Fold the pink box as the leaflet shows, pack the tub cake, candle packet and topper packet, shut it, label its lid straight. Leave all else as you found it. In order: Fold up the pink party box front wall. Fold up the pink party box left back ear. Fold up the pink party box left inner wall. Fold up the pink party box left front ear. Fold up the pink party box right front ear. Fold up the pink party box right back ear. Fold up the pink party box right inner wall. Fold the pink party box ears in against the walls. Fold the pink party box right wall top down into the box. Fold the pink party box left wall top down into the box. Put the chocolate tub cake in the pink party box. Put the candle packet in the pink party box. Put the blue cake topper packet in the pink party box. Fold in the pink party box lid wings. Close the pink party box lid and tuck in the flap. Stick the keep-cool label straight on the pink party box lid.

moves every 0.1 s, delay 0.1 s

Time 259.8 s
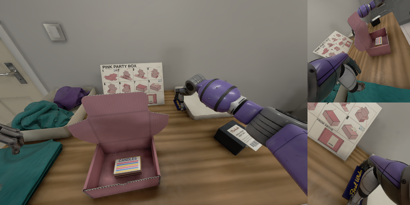C536 R541597384500600501487499599096t515488623i521607623m504607624r487607622e582553295 L391572287500600500428500431031t515476625i521430625m504431626r488430622e375524200

hold
R500500500
hold
R501495491500496500500
R504488475500488500500
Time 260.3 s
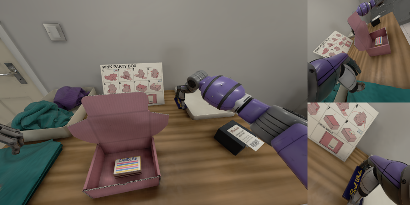C536 R541595383500600500486500599096t515487623i521607623m504607624r487607622e583553295 L391572287500600500428500431031t515476625i521430625m504431626r488430622e375524200

R507484464500483500500
R507483461499481500500
R506484461499481501500
R505488463499481501500e528492477
R505493464499481500500e524492479
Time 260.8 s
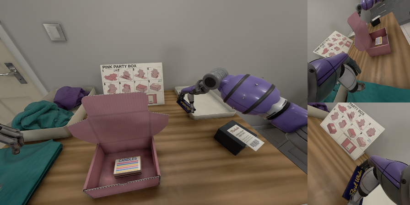C536 R544587364500600501456500590096t515487623i521607623m504607624r487607622e598551284 L391573287500600500428500431031t515476625i521430625m504431626r488430622e375524200

R505496465499481500500e521494479
R505498464499481500500
R505498465499481501500
R505499466499481501500t498517504i500490503r501496501
R505499466499481500500
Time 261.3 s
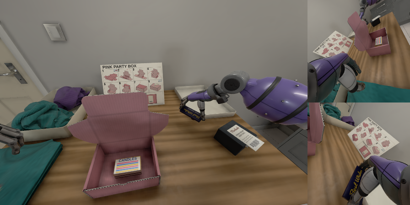C536 R547585344500600500427500569096t515487623i521607623m504607624r487607622e610548273 L391573287500600500428500431031t515476625i521430625m504431626r488430622e375524200

R504498465499481500500
R501499465499481500500
R495499464500481500500t501517504
R486500463500481501500
R479500463499481501500
